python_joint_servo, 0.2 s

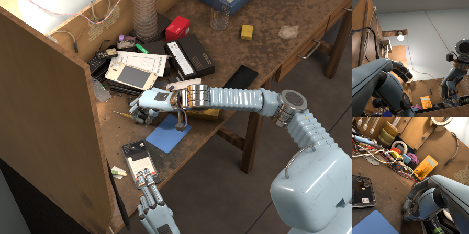R joints 103 54 -51 83 55 -64 38, 826 -64 779, 6 3 -100, 96 27 7, 3, tips 16 77 126, 25 96 127, 6 97 127, -11 91 123, -28 95 107. L joints 23 35 -2 133 -31 -12 83, 623 120 798, 74 -57 -36, -47 -6 -88, 108, tips 14 -29 126, 25 -155 128, 6 -155 127, -9 -63 72, -21 -61 62. Torso joints 71. Camera 79 683 2145, 39 -47 -79, -77 -64 0
right.servo_j([1.799, 0.936, -0.888, 1.442, 0.960, -1.115, 0.656])
right.gripper.move(0.003)
right.move_thumb(0.016, 0.077, 0.126)
right.move_index(0.025, 0.096, 0.127)
right.move_middle(0.006, 0.097, 0.127)
right.move_ring(-0.011, 0.091, 0.123)
right.move_little(-0.028, 0.095, 0.107)
left.servo_j([0.410, 0.617, -0.043, 2.319, -0.536, -0.211, 1.455])
left.gripper.move(0.108)
left.move_thumb(0.014, -0.029, 0.126)
left.move_index(0.025, -0.155, 0.128)
left.move_middle(0.006, -0.155, 0.127)
left.move_ring(-0.009, -0.063, 0.072)
left.move_little(-0.021, -0.061, 0.062)
torso.move(0.071)

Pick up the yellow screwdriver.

right.servo_j([1.799, 0.935, -0.889, 1.440, 0.960, -1.114, 0.655])
right.gripper.move(0.000)
right.move_thumb(0.016, 0.079, 0.126)
right.move_index(0.024, 0.095, 0.127)
right.move_middle(0.006, 0.096, 0.127)
right.move_little(-0.028, 0.094, 0.107)
left.move_ring(-0.010, -0.063, 0.071)
left.move_little(-0.020, -0.061, 0.062)
